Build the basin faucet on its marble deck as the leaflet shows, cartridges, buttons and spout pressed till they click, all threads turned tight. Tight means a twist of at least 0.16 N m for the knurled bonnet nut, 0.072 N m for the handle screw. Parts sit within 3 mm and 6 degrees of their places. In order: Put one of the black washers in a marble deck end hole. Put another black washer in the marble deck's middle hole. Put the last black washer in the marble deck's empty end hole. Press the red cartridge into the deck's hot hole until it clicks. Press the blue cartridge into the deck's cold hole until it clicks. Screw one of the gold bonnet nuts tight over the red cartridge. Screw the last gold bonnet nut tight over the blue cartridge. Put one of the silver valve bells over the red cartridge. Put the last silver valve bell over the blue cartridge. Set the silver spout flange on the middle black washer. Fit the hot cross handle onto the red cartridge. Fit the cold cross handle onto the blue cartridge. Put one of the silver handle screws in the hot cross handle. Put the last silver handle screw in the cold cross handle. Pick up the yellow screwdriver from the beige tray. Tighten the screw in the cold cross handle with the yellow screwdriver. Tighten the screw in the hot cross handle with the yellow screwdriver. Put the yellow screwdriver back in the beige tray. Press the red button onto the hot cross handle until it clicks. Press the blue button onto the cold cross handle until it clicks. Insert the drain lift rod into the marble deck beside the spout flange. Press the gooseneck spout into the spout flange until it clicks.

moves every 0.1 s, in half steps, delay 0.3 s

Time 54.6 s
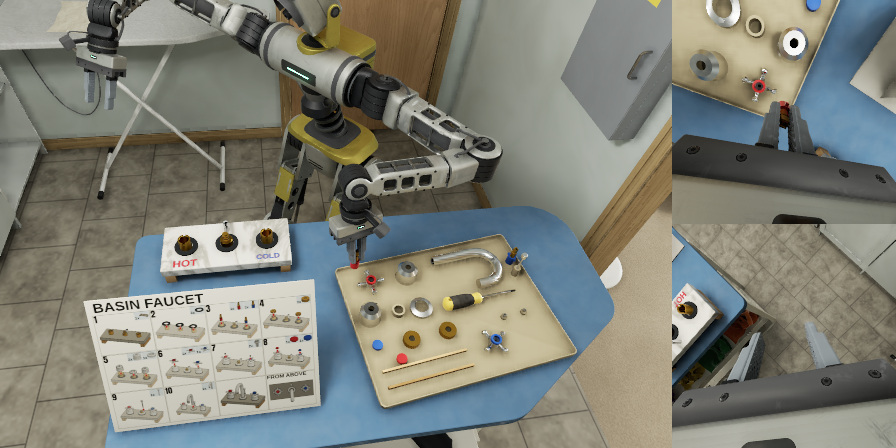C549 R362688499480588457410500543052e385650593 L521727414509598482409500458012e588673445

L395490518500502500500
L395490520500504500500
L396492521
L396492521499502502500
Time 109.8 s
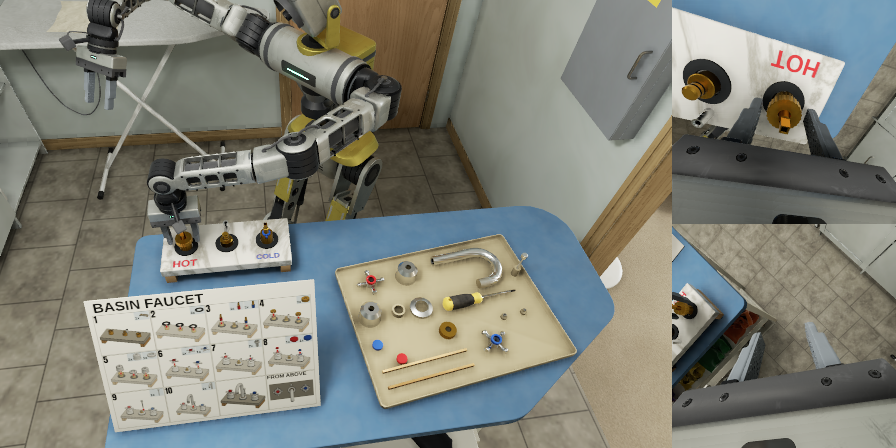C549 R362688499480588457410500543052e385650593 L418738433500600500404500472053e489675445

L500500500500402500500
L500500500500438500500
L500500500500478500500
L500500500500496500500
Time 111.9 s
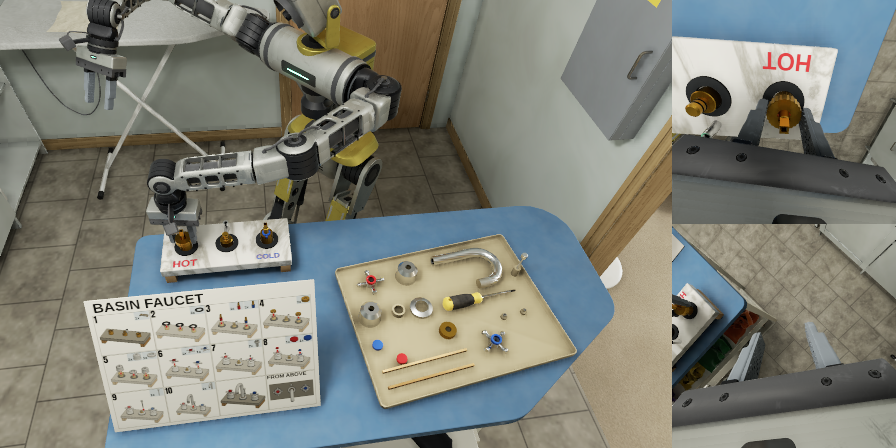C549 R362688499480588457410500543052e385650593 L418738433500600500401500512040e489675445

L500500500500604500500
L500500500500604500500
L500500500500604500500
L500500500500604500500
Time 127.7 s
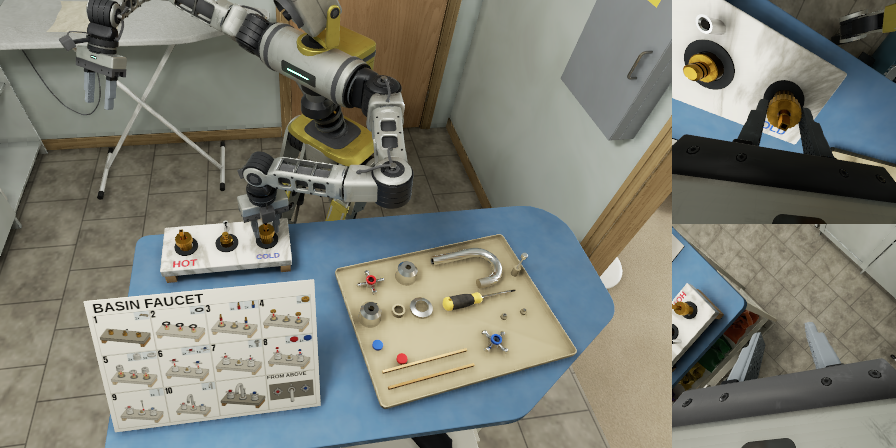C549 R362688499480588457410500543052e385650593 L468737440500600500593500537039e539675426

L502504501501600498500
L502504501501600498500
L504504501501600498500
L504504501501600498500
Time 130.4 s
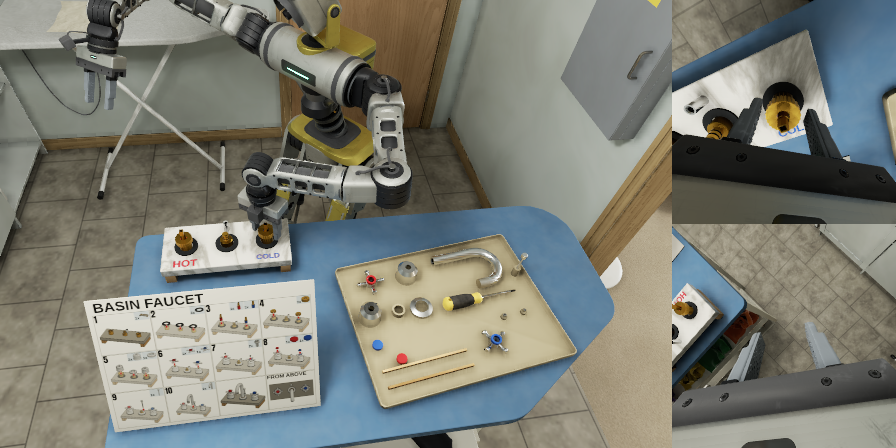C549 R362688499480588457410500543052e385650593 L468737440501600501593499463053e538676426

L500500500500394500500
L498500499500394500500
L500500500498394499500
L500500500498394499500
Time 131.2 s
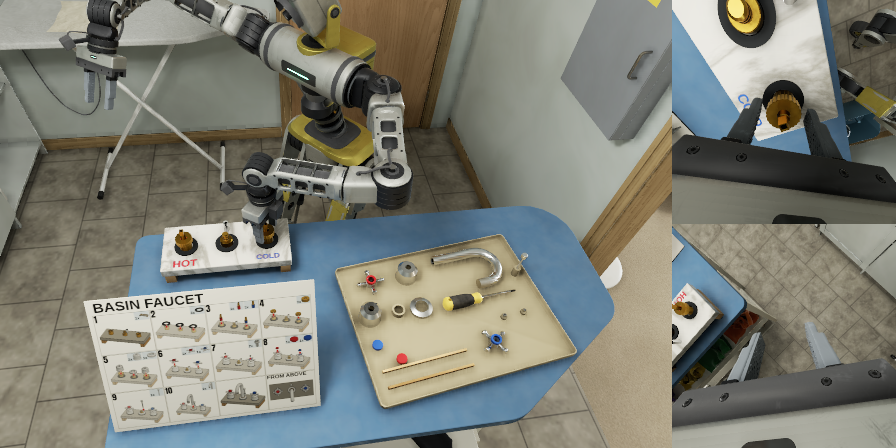C549 R362688499480588457410500543052e385650593 L468737440501600501534499594053e538676426

L500502500498394499500
L500500500498394499500e498494499
L500500500498394499500
L500500500498392499500
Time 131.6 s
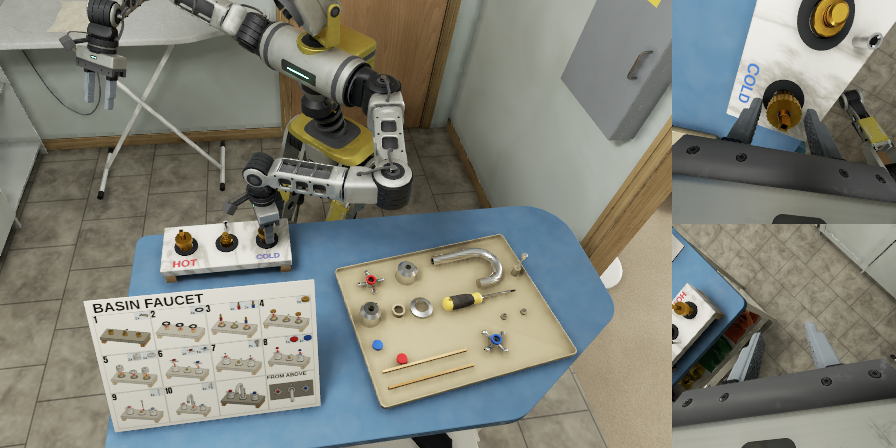C549 R362688499480588457410500543052e385650593 L468737440500600501456499590053e539676426

L500500500498394499500
L500500500500394500500
L500500500500394500500
L501500498498394499500
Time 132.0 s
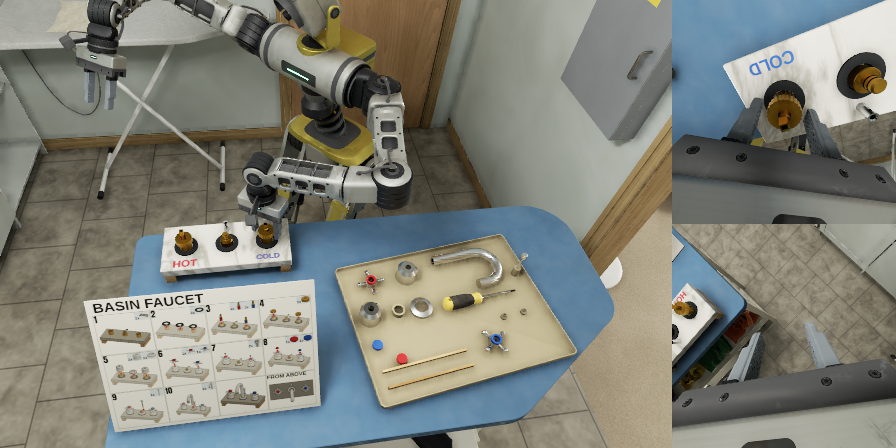C549 R362688499480588457410500543052e385650593 L468737440501600500405501531053e539676426

L501500498498394499500e500498500
L500500500498396499500
L500500500500428500500
hold
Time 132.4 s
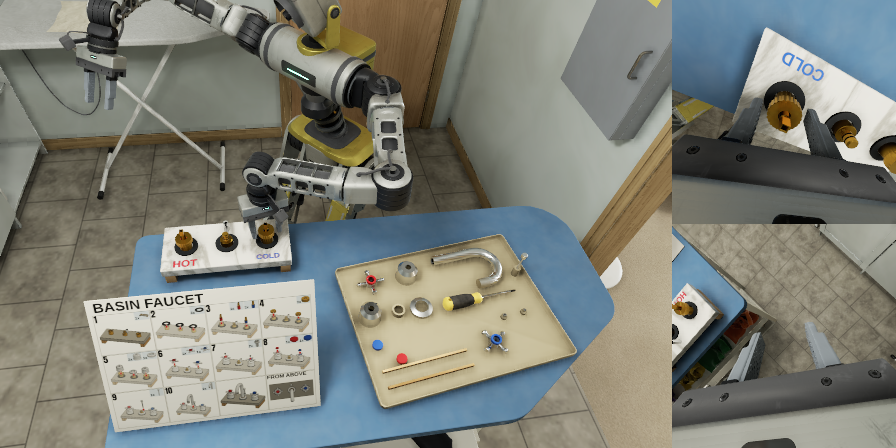C549 R362688499480588457410500543052e385650593 L468737440501600500411501454053e539677426

L500500500500494500500
hold
hold
L500500500500502500481
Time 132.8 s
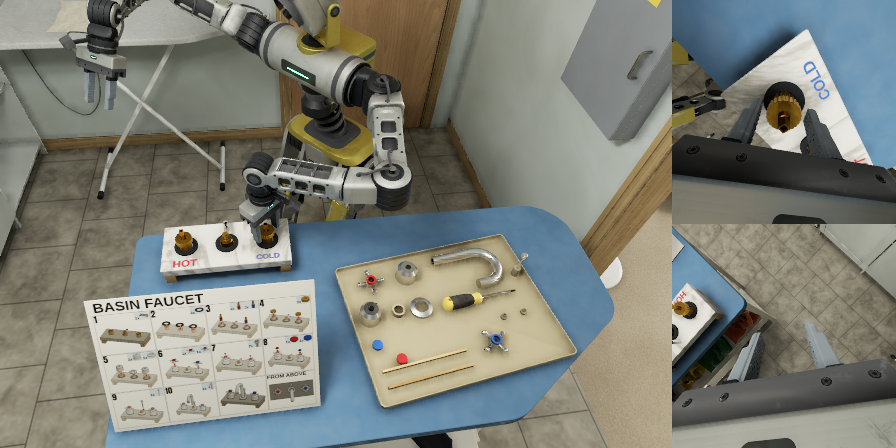C549 R362688499480588457410500543052e385650593 L468737440501600500437501422053e539677426

hold
hold
hold
L499500502500502500500
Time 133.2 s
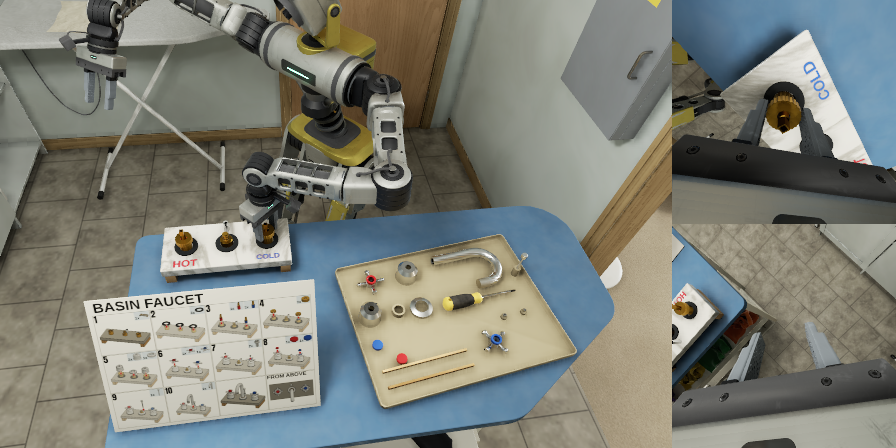C549 R362688499480588457410500543052e385650593 L468737440501600500438500422040e538677426

L499500502500536500490
L499500502502578501500
L499500502502602501500
L499500502502606501500e500496500
L501500503502606501500
L501500503502606501500
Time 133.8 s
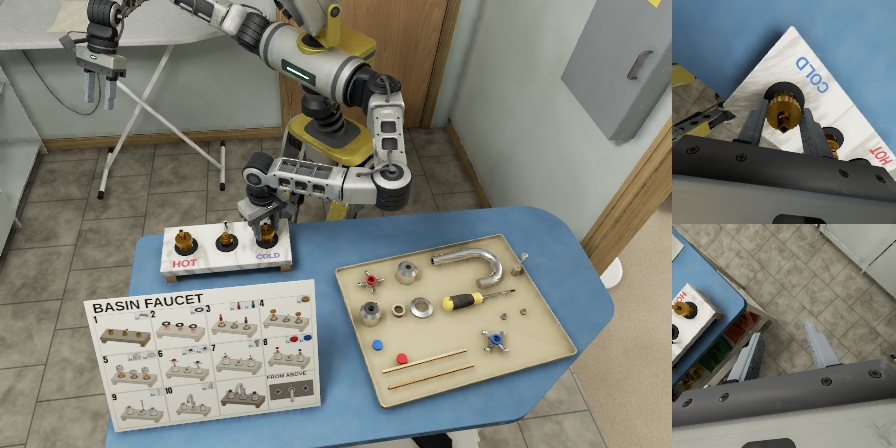C549 R362688499480588457410500543052e385650593 L468737440501600500418501442040e538677426

L501500503502608501500
L501500503503608499500
L501500503503606499500e503492499
L501500503502606501500
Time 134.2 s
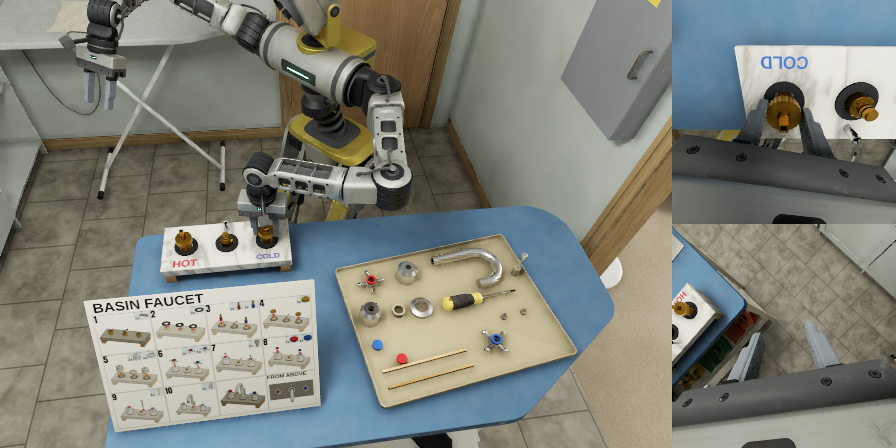C549 R362688499480588457410500543052e385650593 L468737440500600500402500518040e539677426

L504500501502608501500
L504500501503608499500
L504500501503606499500
L504500501503606499500
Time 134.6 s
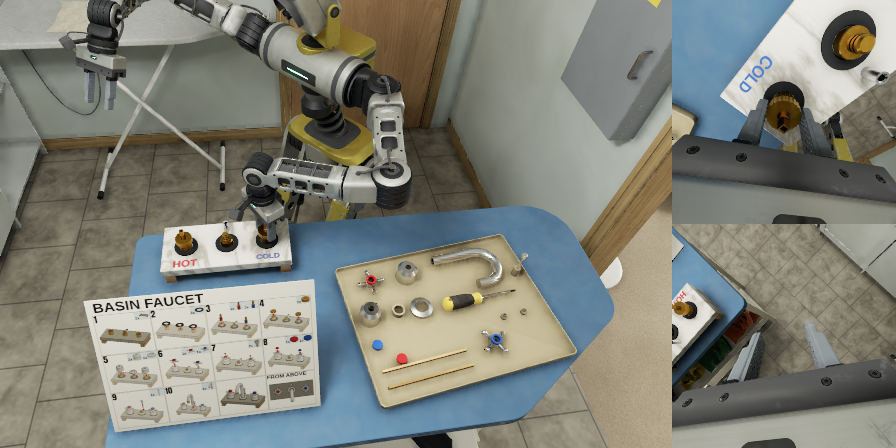C549 R362688499480588457410500543052e385650593 L468737440500600500444500583040e538676426

L504500501503606499500
L504500499503606499500e500494500
L504500499503606499500
L504500499503606497500
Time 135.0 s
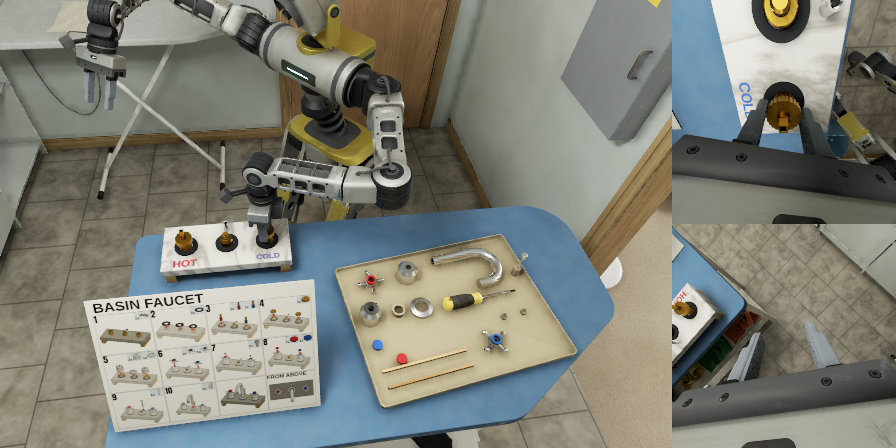C549 R362688499480588457410500543052e385650593 L468737440500600500521500598040e538676426

L503500499503606497500
L503500499503606497500
L503500499501606498500
L503500499501608498500e496490499
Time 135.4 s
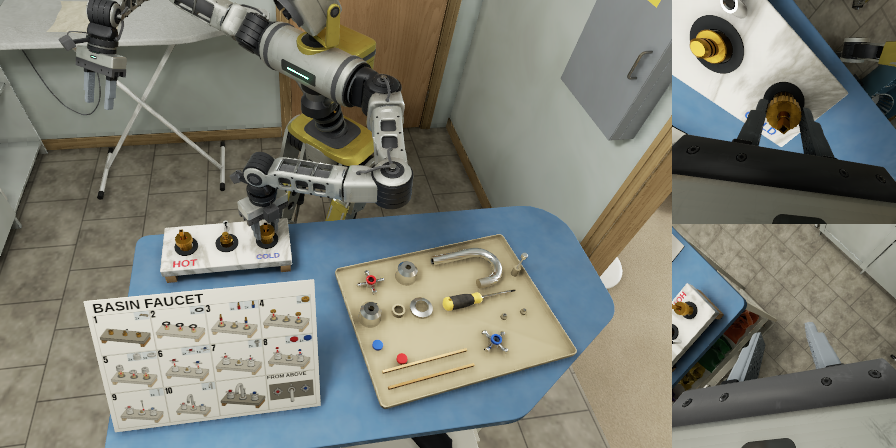C549 R362688499480588457410500543052e385650593 L468737441500600500585500553040e539676426

L503500499501608498500
L501500498501606498500
L501500498500606500500
L501500498500606500500
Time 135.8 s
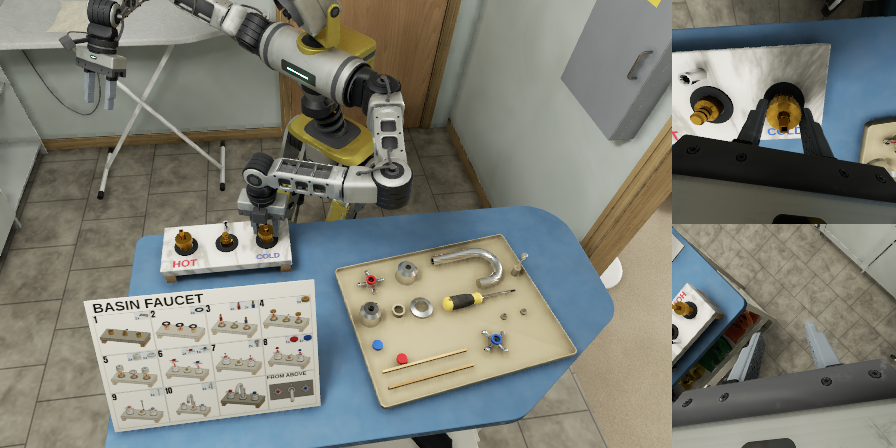C549 R362688499480588457410500543052e385650593 L468737441501600501597500476040e539675426

L501500498500606500500
L501500498500604500500
L500500500500572500500
L500500500500530500500
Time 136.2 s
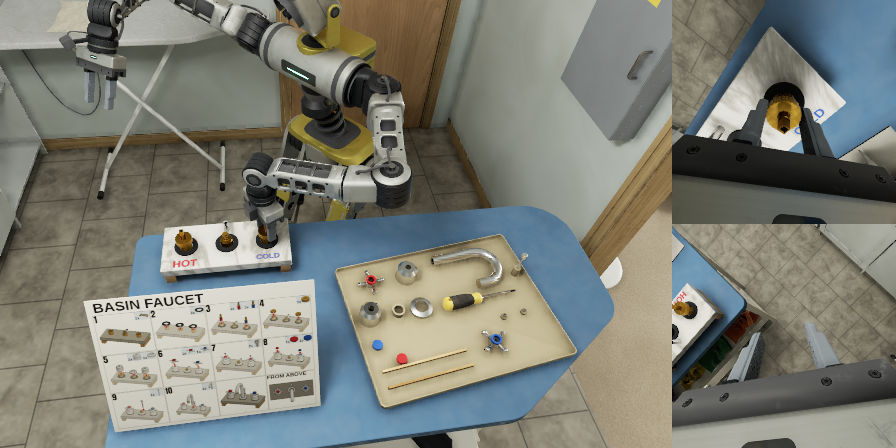C549 R362688499480588457410500543052e385650593 L468737441501600501551500414040e538675426

hold
hold
L500500500500500500513
hold
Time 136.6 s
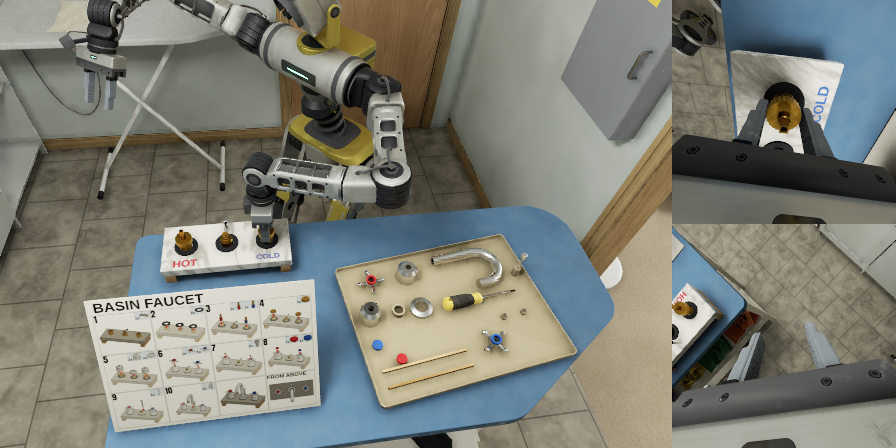C549 R362688499480588457410500543052e385650593 L468737440501600500501500400040e538676426

L500500500500496500500
L500500500500462500500
L500500500500422500500e498494499
L500500500500400500500
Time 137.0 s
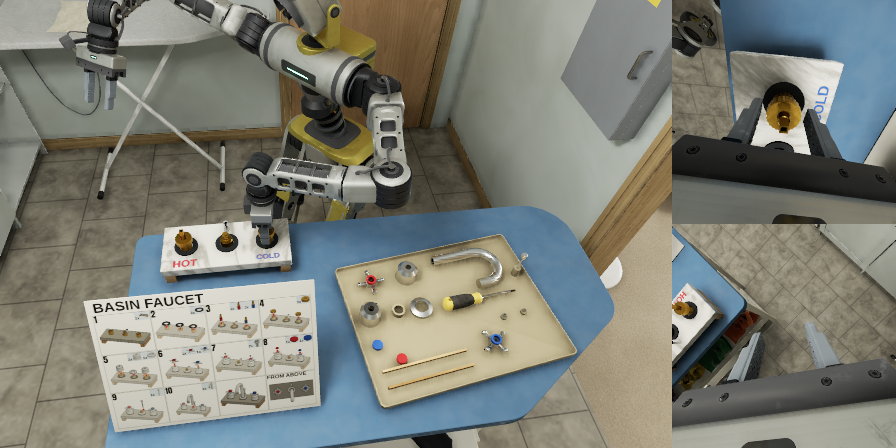C549 R362688499480588457410500543052e385650593 L468737440501600500501500400053e538676426

L500498500500394500500
L500500500498394499500
L500500500498394499500
L499500502500394500500
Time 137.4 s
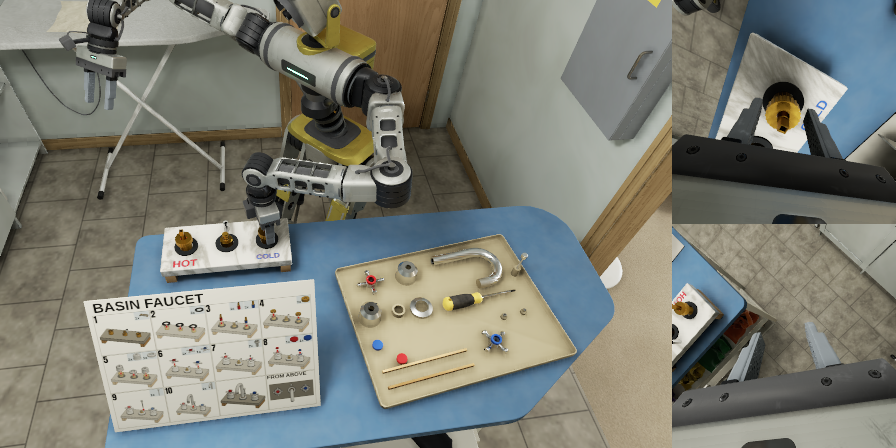C549 R362688499480588457410500543052e385650593 L469737440501600500538500408053e538675426

L500500500500392500500e500498500
L500500500498392499500
L500500500498394499500
L500500500500394500500
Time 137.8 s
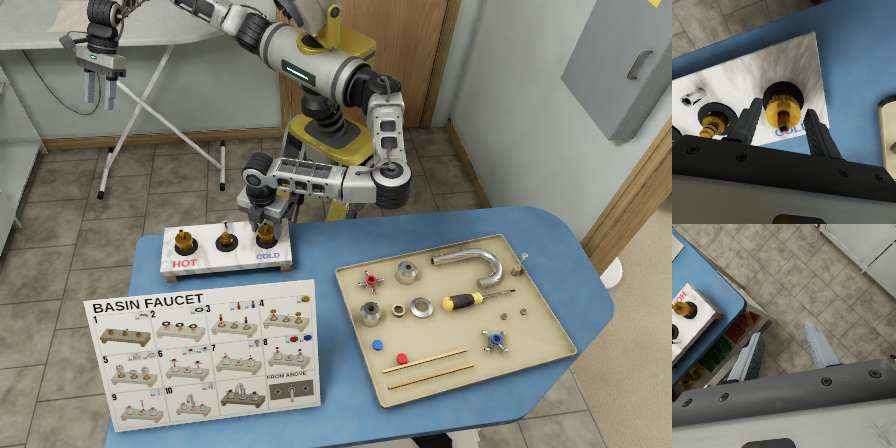C549 R362688499480588457410500543052e385650593 L468737440501600501596499472053e538676426

L500500500500394500500
L500500500498394499500e498494499
L500500500498394499500
L500500500498394499500
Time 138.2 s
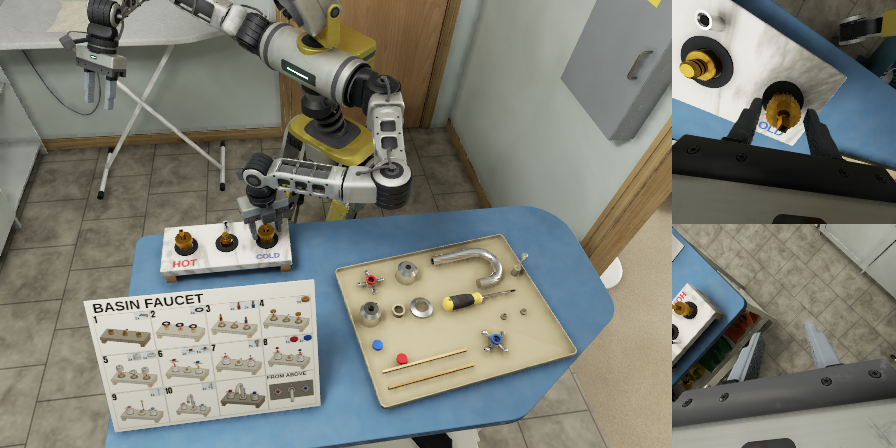C549 R362688499480588457410500543052e385650593 L468737440501600501587498550053e538676426

L500500500500392500500
L500500500500392500500
L500500500498394499500
L500500500498394499500
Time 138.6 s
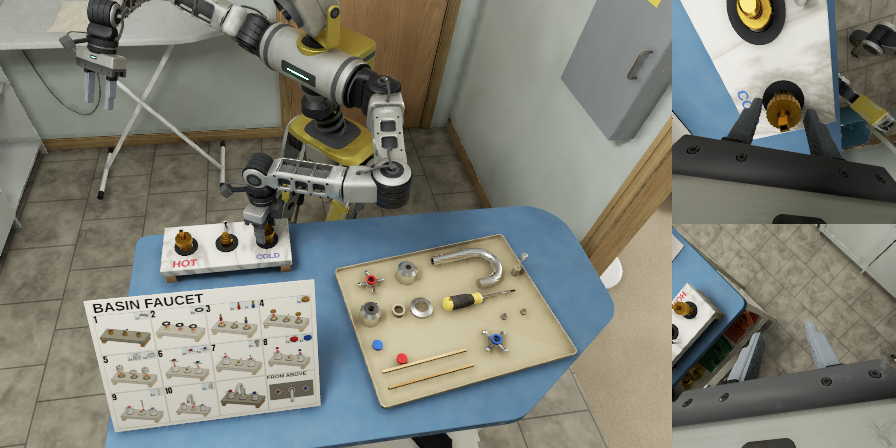C549 R362688499480588457410500543052e385650593 L468737440501600501525499597053e538676426

L500500500498394499500e500498500
L500500500498394499500
L500500500498394499500
L500502500500394500500
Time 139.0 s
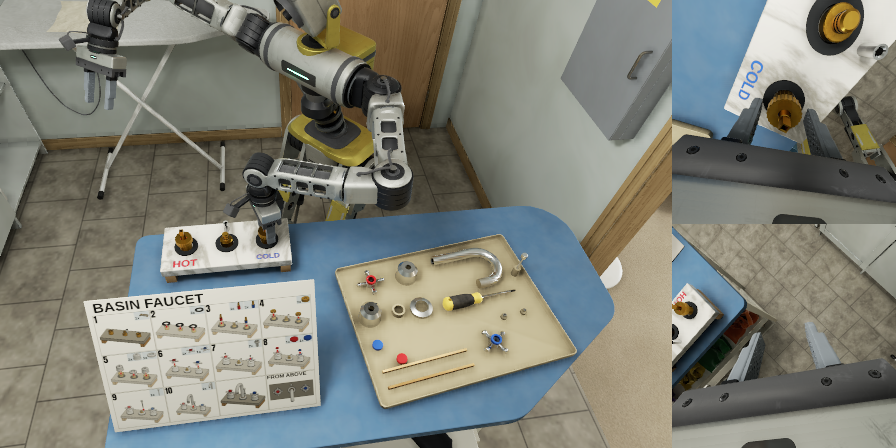C549 R362688499480588457410500543052e385650593 L468737440500600501448500585053e539677426

L500500500500394500500e500498500
L500500500498392499500
L500498500498392499500
L500500500500394500500
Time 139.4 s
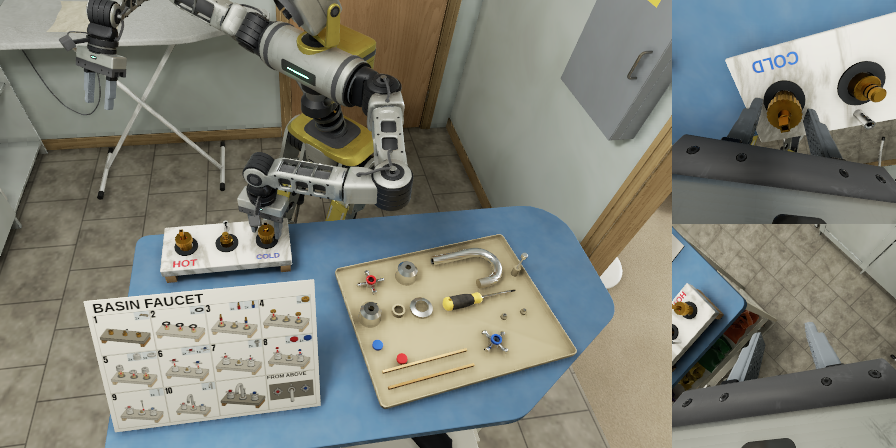C549 R362688499480588457410500543052e385650593 L468737440500600500402500522053e539677426

L500500500500398500500e498496499
L500500500500430500500
L500498500500470500500
hold
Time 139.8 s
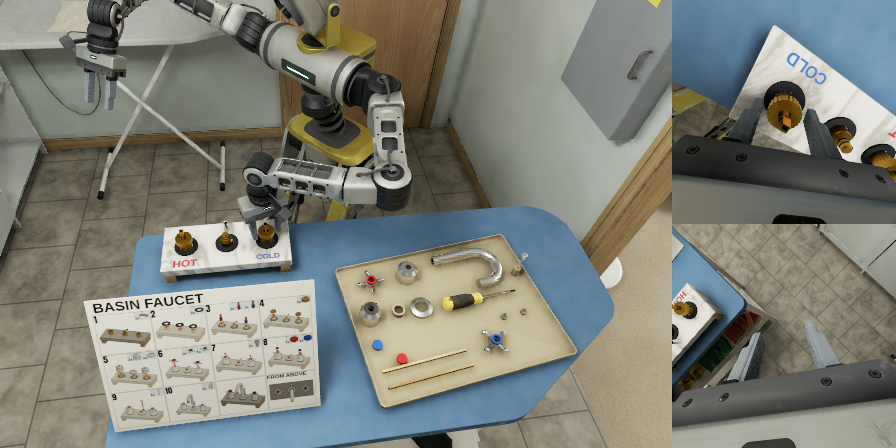C549 R362688499480588457410500543052e385649593 L468737440501600500416500445053e539677426

hold
L500502500500502500481
hold
hold
